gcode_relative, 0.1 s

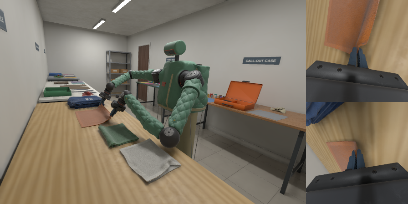R 628 -471 861, 49 0 -87, -87 0 -49, 3. L 633 -100 865, 45 -37 -81, -87 0 -49, 5. Base. Camera 984 1009 1264, -55 -80 -24, -83 55 6

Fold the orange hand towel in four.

T1 G91 G1 X0.0 Y0.0 Z0.0 A0.0 B0.2 C0.0 S30.0
T2 G91 G1 X-0.1 Y-0.1 Z-0.3 A0.0 B0.2 C0.0 S30.2
